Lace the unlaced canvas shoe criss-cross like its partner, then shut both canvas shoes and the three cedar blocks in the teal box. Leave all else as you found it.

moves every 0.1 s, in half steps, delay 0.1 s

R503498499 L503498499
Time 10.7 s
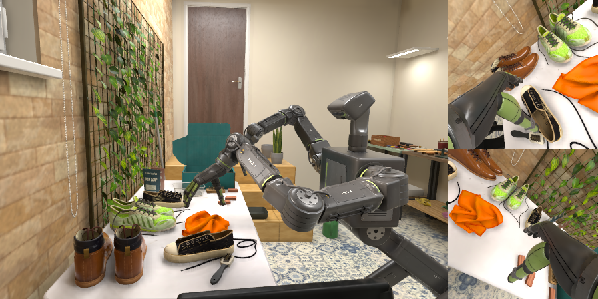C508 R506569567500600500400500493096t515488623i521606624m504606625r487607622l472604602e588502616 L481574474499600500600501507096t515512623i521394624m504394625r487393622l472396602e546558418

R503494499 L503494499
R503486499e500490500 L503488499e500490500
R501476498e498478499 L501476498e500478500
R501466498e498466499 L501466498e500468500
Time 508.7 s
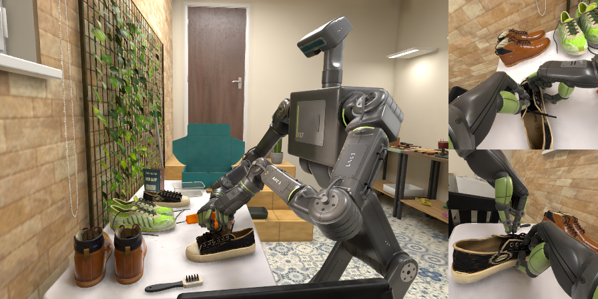C508 R490602474514581443444459428006t517532606i518563608m506543574r490540566l479539560e533557582 L498589467491597524594500535000t516459625i521448626m506455563r490458556l478458551e557552394

Ri500499500
Lt502482493
Li501519491
R502500501500500500500i500499500
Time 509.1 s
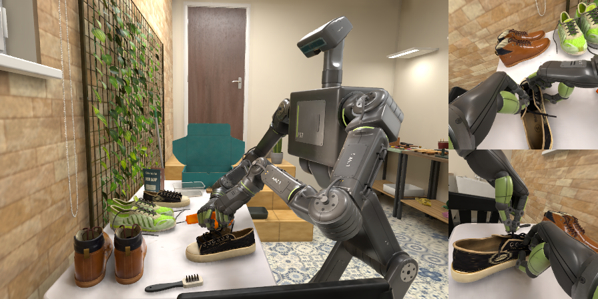C508 R490602474513581443444459428006t517532606i518563608m506543574r490540566l479539560e533557582 L498589467491597524594500535000t515458624i519448626m506455563r490457556l478458551e557552394

R501498503
R499486510
R498474518502498501500 L501496498503502499500i503520492
R504464525506492506500 L498496493506510494500
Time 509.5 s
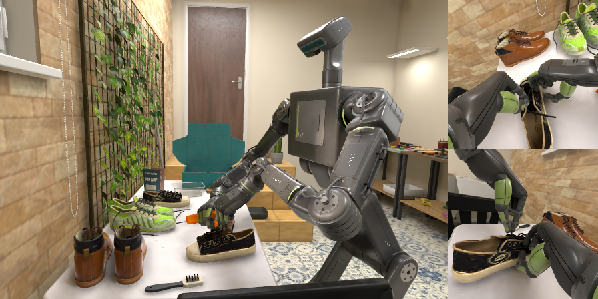C508 R490600475514581443444459428006t517532606i518562608m506543574r490540566l479539560e533556583 L498589467491597524594500534000t515458624i517448626m506455563r490457556l478458551e557552394

R513462523514482515500t500494501i499506500 L494498487510520491500
R528464518523470525500t499492502i499507500 L491498484514526490500
R542470508531460532500 L491498484515528488500
R558484486538454536500t500497500 L491498484515526488500e501466466
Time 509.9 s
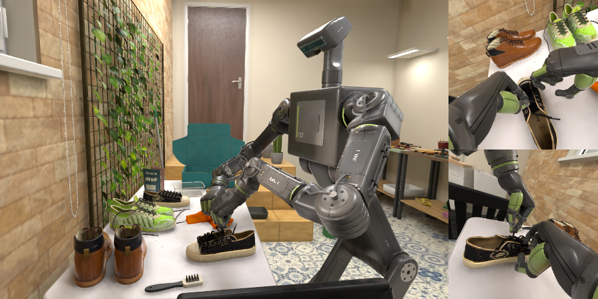C508 R493593481510590457463463415015t517526607i517568608m506543574r490540566l479539560e530550588 L496589465502595532598491519000t515459625i517449626m506455563r490457556l478458551e558549388

R567498466541450539500 L490498486515526488500
R570504456543448542500t500500499 L490498486515526488500
R565508457539452541500 L490498486514524490500
R548516466528466529500 L494496492511516493500
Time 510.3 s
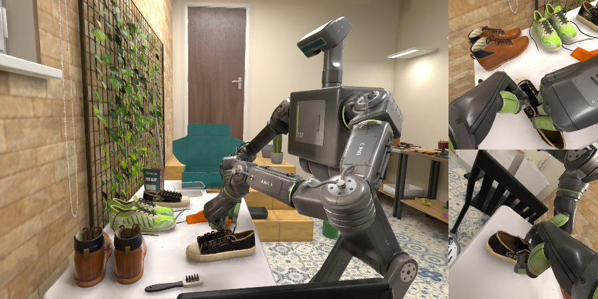C508 R506593474492599487506488401017t517524607i517569608m506543574r490540566l479539560e522551580 L494589463518590539598481498000t515459625i517449626m506455563r490457556l478458551e558542382

R531528477516480516500
R517536487506492506500 L502498501500500500500
R507538492502498501500
R502524494
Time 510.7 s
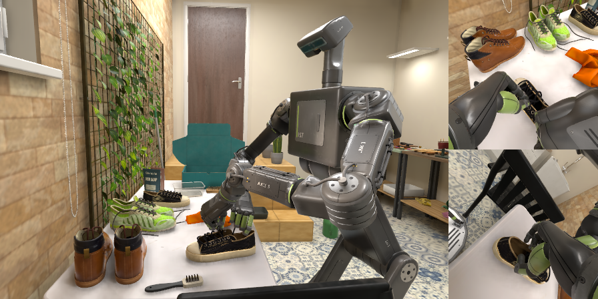C508 R512600470483598497519500402017t517524607i517569608m506543574r490540566l479539560e519555570 L494589462522589541598479493000t515459625i517449626m506455563r490457556l478458551e558540381

R501508498
Ri500501500
hold
hold
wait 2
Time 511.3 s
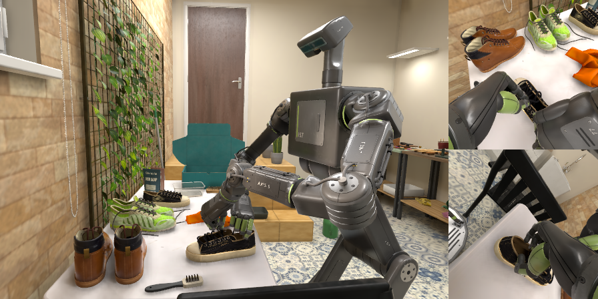C508 R511602469483598497519500402017t517524606i517569607m506543574r490540566l479539560e520556569 L494589462522589541598479493000t515459625i517449626m506455563r490457556l478458551e558540381

Rt501500500i500501500 L504498501
Ri500502500
Rt501500501 L502498501
hold
Ri500501501
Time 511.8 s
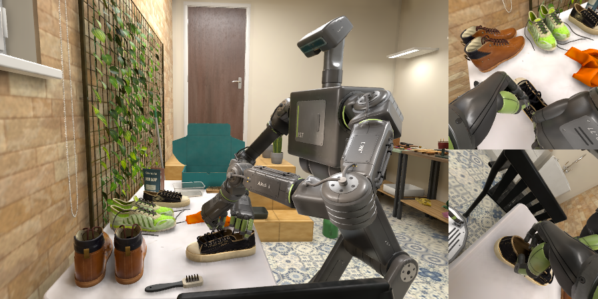C508 R511602469483598497519500402017t517524606i517570607m506543574r490540566l479539560e520556569 L494589462522589541598479493000t515459625i517449626m506455563r490457556l478458551e558540381

R503502499
R503504499i500500501
L503496499499496502500
R502506501 L504492493499488508500
Ri499500501 L506488487499482510500
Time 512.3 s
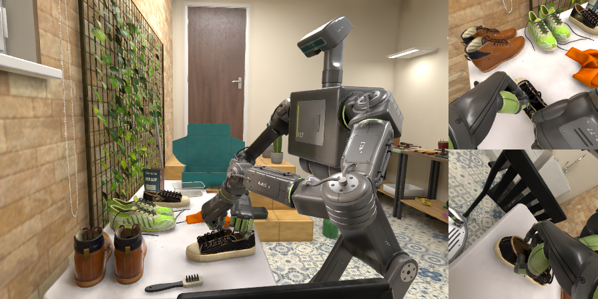C508 R511602469483598496519500402017t517524606i517570607m506543574r490540566l479539560e520556569 L494589462521589541598479494000t515459625i517449626m506455563r490457556l478458551e558540381

L508488488501482511500
L506488487501482511500
L506488487498482512500
L505490491499486508500
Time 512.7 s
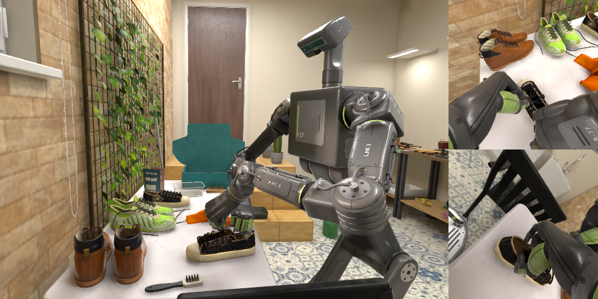C508 R511602469483598496520500402017t517524606i517569608m506543574r490540566l479539560e520556569 L495586460508590543599487508000t515459625i517449626m506455563r490457556l478458551e563542379

hold
Rt501501501 L503498499499498502500
hold
hold
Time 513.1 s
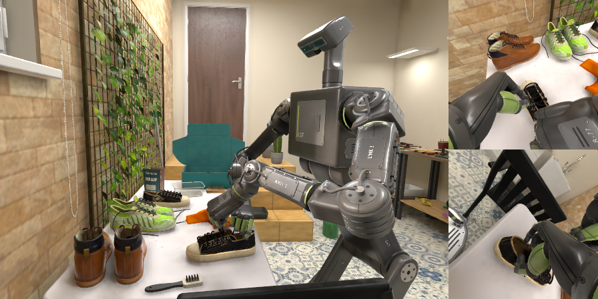C508 R511602469483598496520500402017t517524606i517569608m506543574r490540566l479539560e520556569 L495585458502590543599491514000t515459625i517449626m506455563r490457556l478458551e565544379

hold
L501496496t503472487i505528486l500500501
R504508501 L503492491t505465482i507534480
L504490489t505465481i507535479
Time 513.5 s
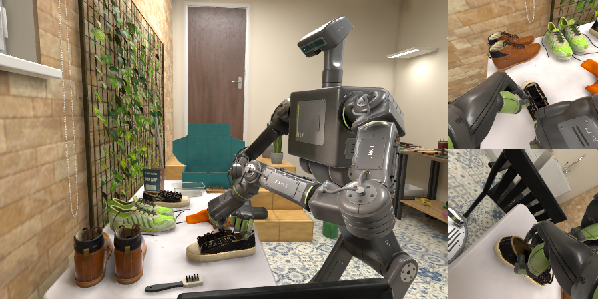C508 R511602469483598496520500402017t517524606i517569608m506543574r490540566l479539560e520556569 L495585458502590543599492514000t515459625i517449625m506455563r490457556l478458551e565544379

L503490491l501500500
Rt501502501 Lt504471486i506529485
Ri499501500 L503496497t503479491i504521490m500499499r499499499l500499499
L503498499
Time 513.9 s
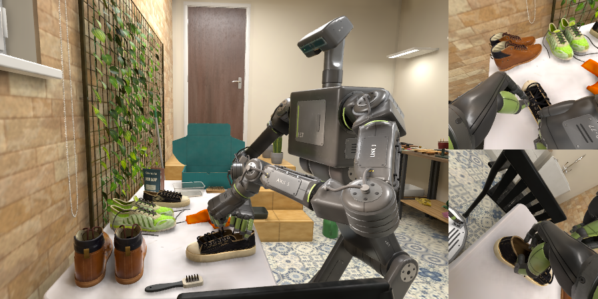C508 R511602469483598496519500402017t517524606i517569608m506543574r490540566l479539560e520556569 L495584456501590543599492514000t515459625i517449625m506455563r490457556l478458551e566542378

hold
hold
L503496497t503478491m500501501l501501500
Rt501502502 L504494493i504522490
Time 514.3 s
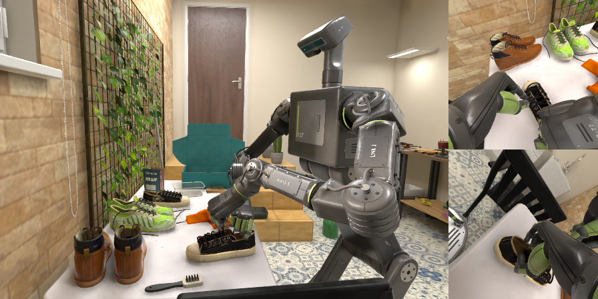C508 R511602469483598496519500402017t517524606i517570607m506543574r490540566l479539560e520556569 L495584456501590543599492514000t514459625i517449625m506454562r489457555l478457550e566542377

L505492491t503477490i504523489
L505492491t504476490
L506494489i504524489
L505494491t502482493i502518492
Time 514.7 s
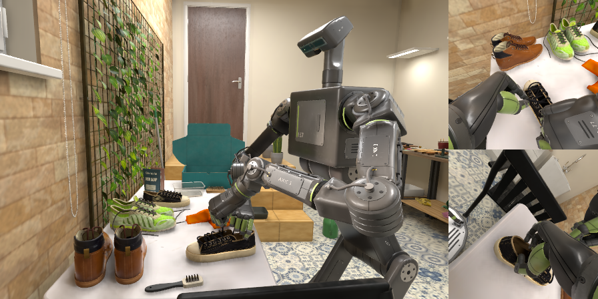C508 R511602469483598497519500402017t517525606i517570608m506543574r490540566l479539560e520556569 L496583454502590543599492514000t514459625i517449626m506455563r489457555l478458551e567541376

Rt501501502 L504496495
Ri500500501 Lt502481493i502518492
hold
hold
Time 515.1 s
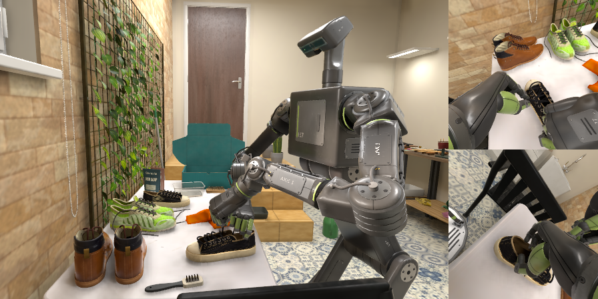C508 R511602469483598497519500402017t517525606i517570608m506543574r490540566l479539560e520556569 L497582453501590543599492514000t515461625i519449626m506455563r489457555l478458551e568541375

L503496497
L504494493
Rt502501501 L505492491
L505492491
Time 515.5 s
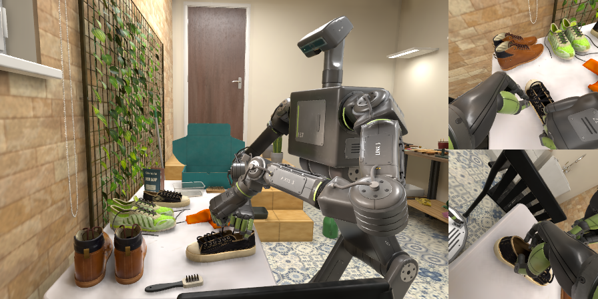C508 R511602469483598497519500402017t517524607i517570608m506543574r490540566l479539560e520556569 L497582453502590543599492514000t514461625i518449626m506455563r489457555l478458551e569540375

hold
hold
Lt503477491i503521490
Lt503474489i503525488
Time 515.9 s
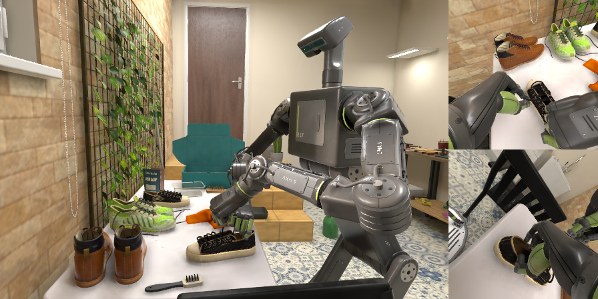C508 R511602469483598496520500402017t517524606i517569608m506543574r490540566l479539560e520556569 L497581452502590543599492514000t514461625i518449626m506455563r489457555l478458551e570540374

L500498500t504471487i505527486
L501506504498500499500t504472488i505526487
R503506503 L501514509494498500500t503476490i504522490e489504509
R506490506i500501500 L505524504485496501500t502484495i502514495m500499499
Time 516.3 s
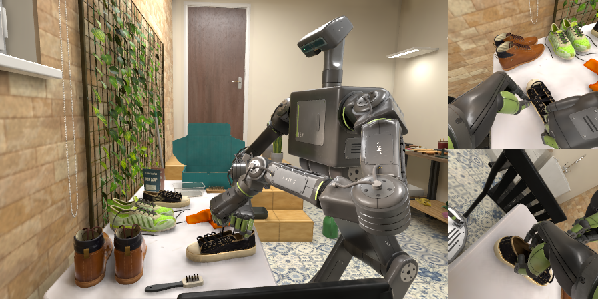C508 R511602469483598496520500402017t517524606i517569608m506543574r490540566l479539560e520556569 L497582452502591542599492514000t514461625i517449625m506455563r489457555l478458551e569540374

R509472510500498500500t501505500i500495500 L509530499478496501500t502488496i502510496
R505466510501486498500 L514532496474496502500t502488496
R498472512504470495500t499504499i501495500 L512532496473494504500i502510497m500501501
R493480515506458494500i500495500 L510532495474494502500t502489497r500500501l500500501
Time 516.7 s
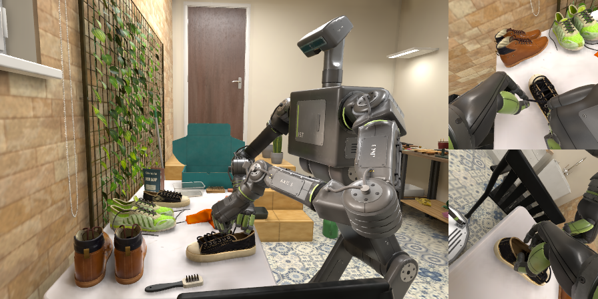C508 R512598470484599496524500403012t518528607i517566608m506543574r490540566l479539560e518554570 L498588451500596529598495518000t513461625i517449626m506454562r489457555l478458551e567543378

R489484513506452494500 L508530494477496500500t502490497i501509497m500501502r500501501
R487488513507450492500t500501500i500498500 L507518498487498502500t502494498i500504498m500501503r500501502l501501502
R487490513507450492500i500499499 L505504498t502503499i499495500m500500506r500502505l501502503
R490490511507450492500t500501499i501496498m500500499r500500499l500500499 L507488485t501509499i498488500m500499508r500501505l501501504
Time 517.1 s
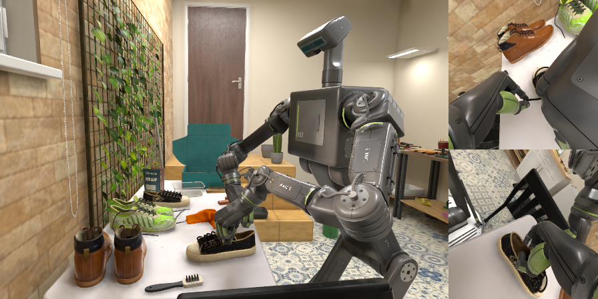C508 R510594473490599496555502417007t517530606i518562608m506543574r490540566l479539560e509546567 L500595450497599514598500522000t513461625i517449626m506456564r490458557l478459552e565546382

R490488511507450492500t500502500i500499500m500500501r500499500l501500500 L507476473t502510500i498487500m500500506r500501504l500501504
R490488511507450492500t500502499i500498499m500500499r500500499l500500499 L508472469m500499503
R490490511507452492500t500501501i500502501m500500501r500500501l500500501 L507474468t500499500i500501500m500500502r500500502
R494494506504470495500 L500474468514504503500i500503500r500500502l501500502
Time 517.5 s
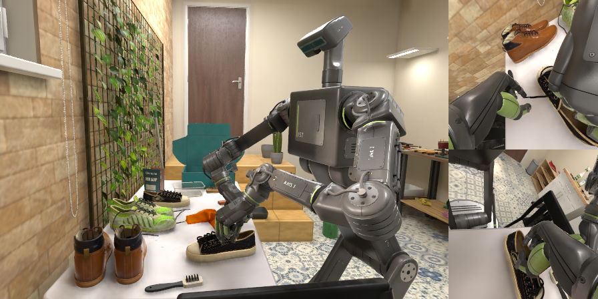C508 R508592476498600499582501443005t518532606i518560607m506543574r490540566l479539559e503542560 L501591445497599514598500522009t515470625i515436625m506455572r490459562l478460556e568544378

L492472468530510506500
L490472467538512507500i500501500m500501501r500500502e555452449
L489472469537510508500l500500502e548454457
L492480480525506506500
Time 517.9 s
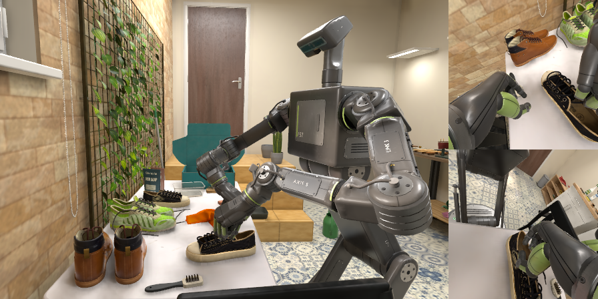C508 R507592477500600500589500454005t517532607i518562608m506543575r490540566l478539560e501541556 L499586439496595531599499516005t515467624i515439625m506456573r490459564l479461558e577536369

Lr500501501
hold
hold
R501498503
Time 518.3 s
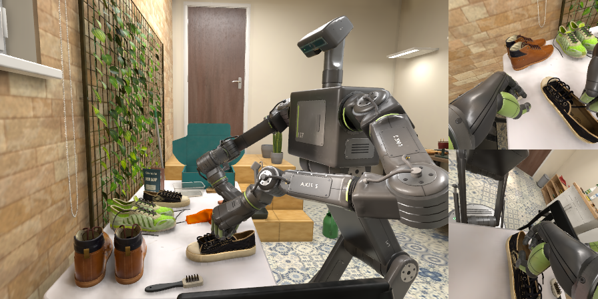C508 R507592477500600500589500454005t517532607i518562608m506543575r490540566l478539560e501542556 L498583436494591542599500513004t515467624i515439626m507456574r490460566l478461560e581532366

hold
R501498503
R502500505
hold
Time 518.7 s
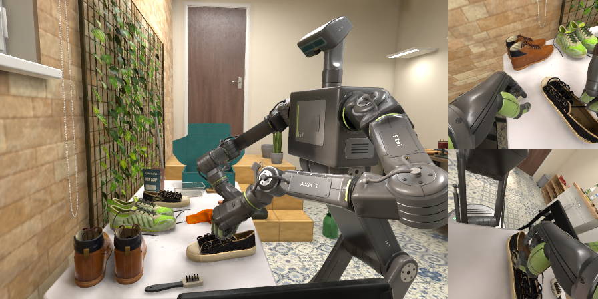C508 R507592477500600500589500454005t517532607i518562608m506543575r490540566l478539560e501542557 L498583436494591542599500513004t515467624i515439626m507456574r490460566l478461560e581532366

R501498503
L501498503
hold
R501502496505502504500t500501500i500499500 L487502513500508500500t500495500i501505500
R500510487514508513500 L464506530500522500500
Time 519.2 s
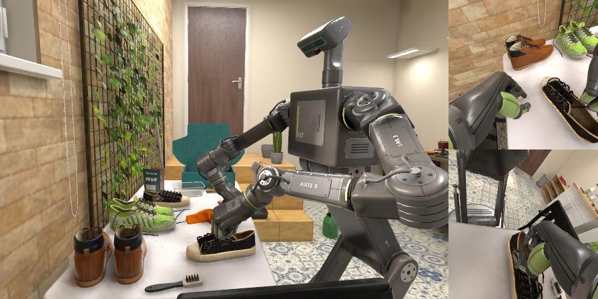C508 R507592477500600500589500454005t517532607i518562608m506543575r490540566l478539560e502542557 L498583437494591542599500513004t515467624i515439626m507456574r490460566l478461560e580532366

R498516480521512520500 L445510543500532500500t500495500i501506500
R496518480525514521500 L440512547500534500500t500495500i500506500
R496518486519512517500 L442512548500534500500t500496500i500505500
R498516495509506510500 L443512548500534500500t500495500
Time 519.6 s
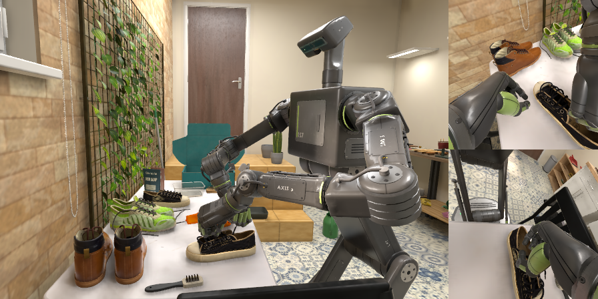C508 R506595474489598515584517449004t518533607i518561608m506543575r490540566l478539560e500541550 L488586444503591542600500493000t515461624i516446626m507456574r490460566l478461560e568533371

R501516503 L446510547502534501500t500495498i501507498
R501516504 L451512545501534503500t500494498i501507498m500500497r500500497l501500497
R501512504t500504500i500495500 L466518537499524502500i501506498e450502542
L486528529499512502500m500500497r500500497e471508530
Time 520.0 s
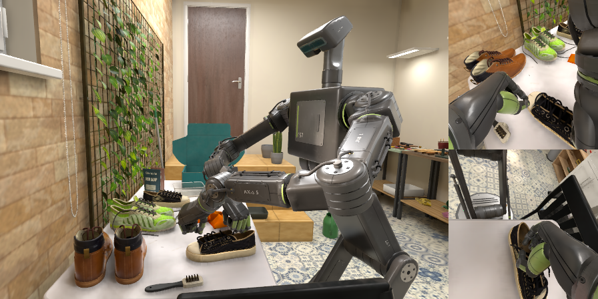C508 R505599473485597520582523447004t518533607i518561608m506543575r490540566l478539560e500542547 L477589454514590540595500468000t515460625i517449626m507456573r490460565l478461559e552532380

Ri500495500 L499534521m500500497r500499498l500499498
R502498501i501495500 L508540520500500500500t500496499i500501500m500500499r500499500l500500499
Rt500501499i501495499 L508530513t500497499i500499500m500500501r500500501l500500501
Rt500502499 L504512508t500496499i501500500m500500503r500500502
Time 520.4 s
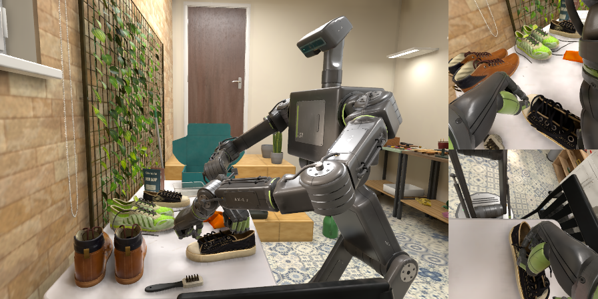C508 R505600474485597519582523447000t518537607i519555608m506543575r490540566l478539560e500542548 L475597459516591539593500462000t515461625i517450625m507456569r490459562l478460556e548535385

Rt500504500 Lt501490497i502509497m500500502r500500501
Ri500499500 L502498501t502482494i503516493m500500498r500499498l501500499
Rt500504500i500496499 Lt503477491i504521490m500500497r500500497l501499498
Rt500505499 Lt503477491i504521490m500500497r500500497l501499498
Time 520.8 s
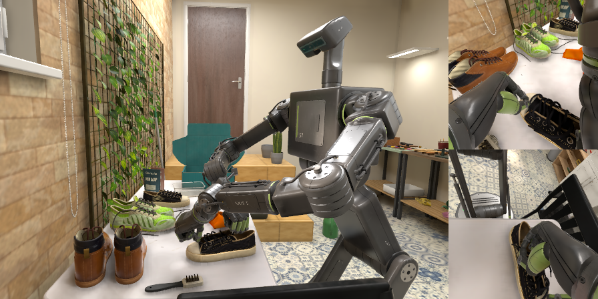C508 R505600474485597519582523447000t517540607i519552608m506543575r490540566l478539560e500542548 L475599460516591539593500463000t514460625i517450625m507456571r490459563l479460557e548536386

Rt500505499 Lm500500497r500500497l500500498
Ri501496498 Lm500500497l500500498
Rt501506499 L501496498m500500497r500499497l500500498
Rt501503497i501497498r500500499l500500499 Lm500500497l500499498
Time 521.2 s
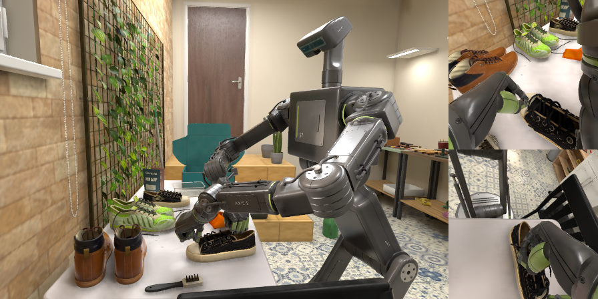C508 R505600474485597519582523447000t517541608i519552609m506543575r490540566l478539560e500542548 L475599460516591539593500463000t513458624i517450625m507456567r490459560l479460554e548536386

Rt501508495i501493496m500500497r500500497l501500498 Lm500500497r500499498l500499498
Rt502512492i502489493l501500497 Lm500499498r500499498l500499498
Rt502513492i502488492m500500497r500500497 Lm500499498
Rm500500497r500500497l501500497 Lm500499499r499499499
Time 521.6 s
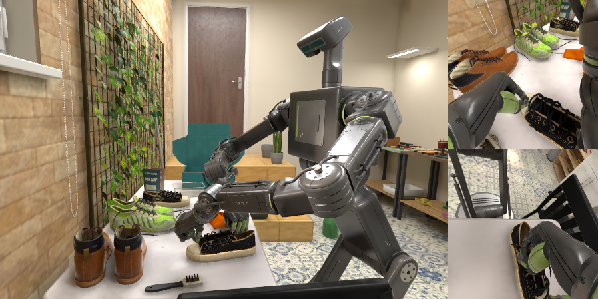C508 R505600474485597519582523447000t517542607i519551608m507543572r490540564l479539558e500542548 L475599460516591539593500463000t513458624i517450625m507456564r490458557l478459552e548536386

Rm500500497r500500497
Rm500500497r500500497l501501498
Rm500500497r500500497l500500498
Rm500500497l500500498
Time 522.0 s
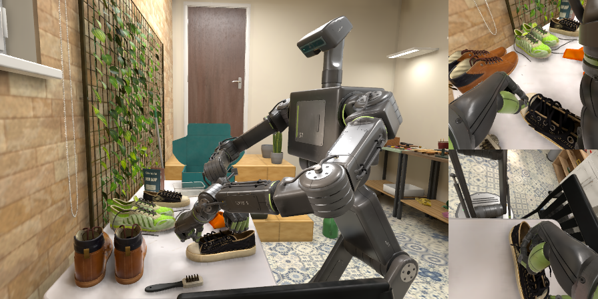C508 R505600474485597519582523447000t517542607i520551608m507543569r490540561l479539555e500542548 L475599460516591539593500463000t513458624i517450625m507455563r489457556l478458551e548536386

Rm500500497r500501497l500500498
Rm500500497l500501498
hold
Rm500501498r500501499l500501499
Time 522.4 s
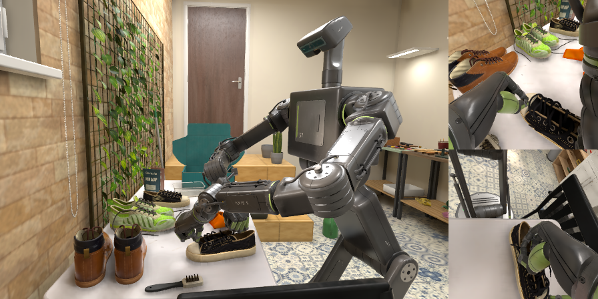C508 R505600474485597519582523447000t517542607i520551608m507543565r490541558l479540553e500542548 L475599460516591539593500463000t513458624i517450625m507455563r489457556l478458551e548536386

Rl500501499
Rm500501499r500501499
Rm500501499r499501499l500501499
Rr499501499
Rr499501499
hold
Rr500501500
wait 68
L501500503
Rt503517488i503484488m500500501 L499506504t505470486i506530484
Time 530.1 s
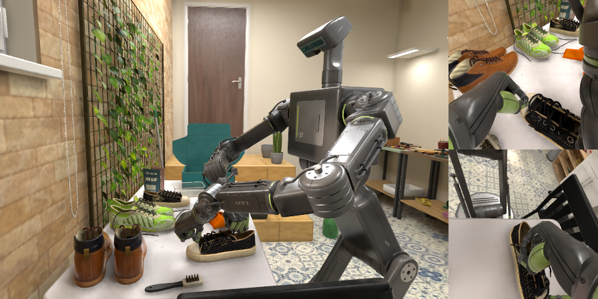C508 R505600474485597519582523447000t517542607i520551608m507545562r490543556l478542551e500542548 L475599460516591539593500463000t513458624i517450625m507455563r489457556l478458551e548536386

R501498503500498500500t504519486i504482486 L496514505t506466482i507534480
R502496507498492495500t504520486 L498516506t507465482i508535479
R502496511494486487500 L501516503t508465482
R502498513493484485500m500500499 L502510501i507533479
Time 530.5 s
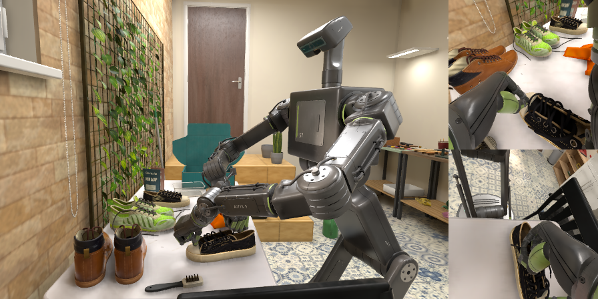C508 R505600474487598517584520450000t517542607i519551608m507545563r490543556l478542551e500542548 L474602460516591539593500463000t510456624i517452625m507455563r489457556l478458551e548538388

R502498513493484485500
R502500511496488488500 Lt505501501i500497501m500501504r500501503l501501502
R502502511497490490500 Lt510476488i504519487l501501503
R503504510496492492500 Lt510475487i505521485m500501502r500500501l501500501
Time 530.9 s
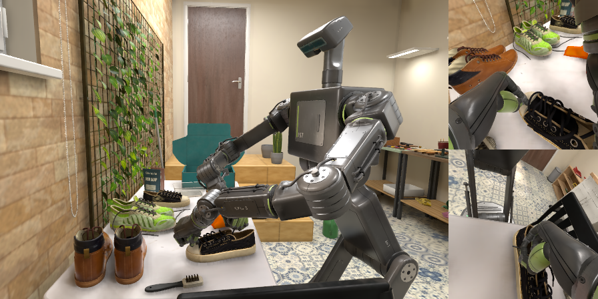C508 R506600477496599512591509459000t517542607i519551608m507545562r490543556l478542551e501543549 L474602460516591539593500463000t508448621i519460621m507455564r490458557l478459552e548538388

R503504510498494495500 Lt510474486i505524483m500501500r500499499l500499499
R503504510498494495500 Li504519486m500500499r500499498
R502506507498494495500 Li504518487r500499498l500500498
R502506507498494495500 Ll500500499
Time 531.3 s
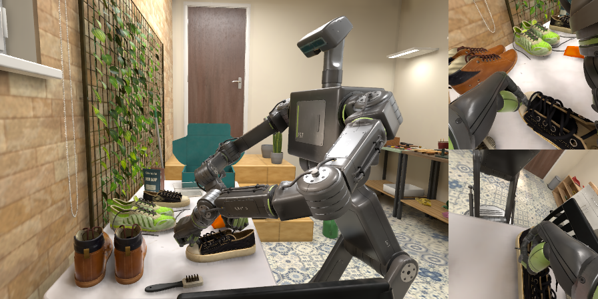C508 R507601478500600509593503463000t517542607i519551608m507545562r490543556l478542551e501543550 L474603460516591539593500463000t508446620i520466618m506454563r490457557l478458552e548538388

R502504507498494495500
hold
hold
R504498501
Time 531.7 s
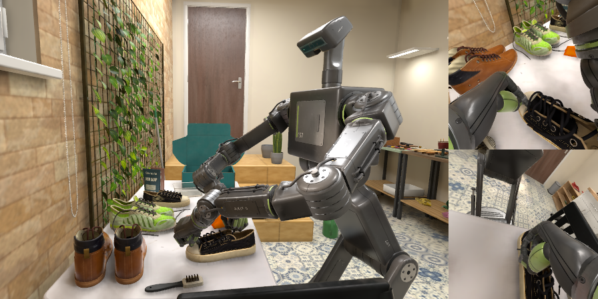C508 R507602479503600508594500466000t517542607i519551608m507545562r490543556l478542551e502544550 L474603460516591539593500463000t508446620i520465619m506454563r490457556l478458551e548538388

hold
hold
hold
hold
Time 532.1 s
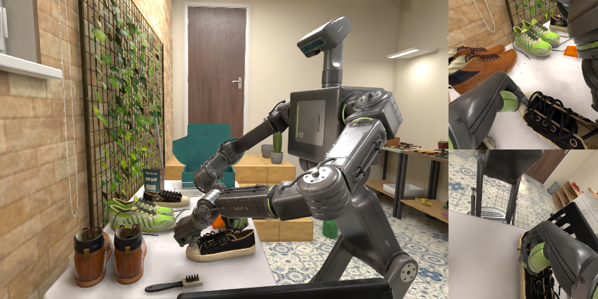C508 R507602479503600508594500466000t517542607i519551608m507545562r490543556l478542551e502544551 L474603460516591539593500463000t508446620i520465619m506454563r490457556l478458551e548538388

hold
hold
hold
hold
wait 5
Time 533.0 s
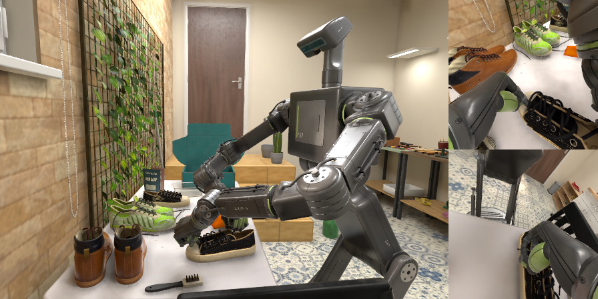C508 R507602479503600508594500466000t517542607i519551608m507545562r490543556l478542551e502544551 L474603460516591539593500463000t508446620i520465619m506454563r490457556l478458551e548538388

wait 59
Li504517488
hold
hold
Li504518487
hold
hold
hold
hold
hold
hold
hold
hold
hold
hold
R500488500
R500478500t503515489i503486489m500500502r500499501l500499501
R501474498501502503500t502504495i501497495m500497504r500500504l501498503
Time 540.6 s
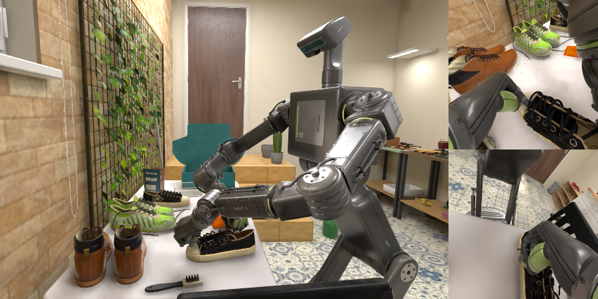C508 R507602479503600508594500466000t517542607i519551608m507545562r490543556l478542551e502544551 L474603460516591539593500463000t508446620i520465619m506454563r490457556l478458551e548538388

R503478492502506505500t501493500i499507499m500499509r500497508l501498507
R501486484506516513500t501491501i499509500m500499509r500498506l501498507
R501492477509522522500t500492501r500499503
R500496475511526525500r500500502
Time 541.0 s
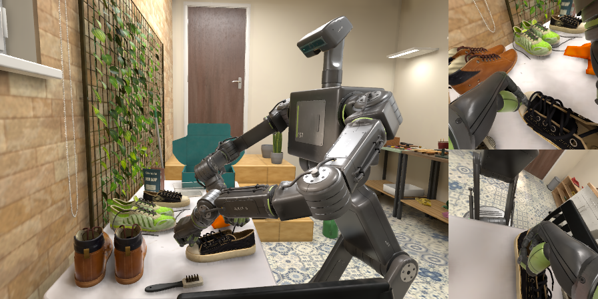C508 R506597478498599511592506461000t518538606i519557607m507543570r490540563l479539557e500542550 L474603460516591539593500463000t508446620i520465619m506454563r490457556l478458551e548538388

R500496475509526522500m500500502r500500502l500500501
R501498484506516515500r500500502
Rr500500502
Rr500500501
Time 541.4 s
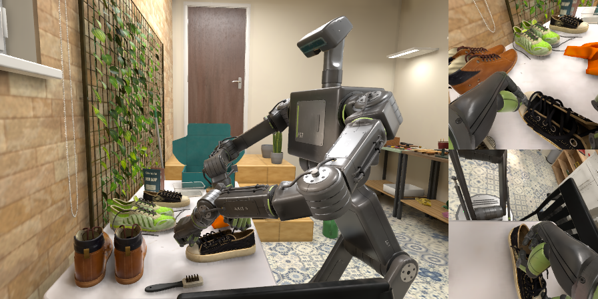C508 R506597473486597519582522447003t517533606i518560608m507543574r490540565l478539559e500541547 L474603460516591539593500463000t508446620i520465619m506454563r490457556l478458551e548538388

hold
hold
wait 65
R499506502
R498514506
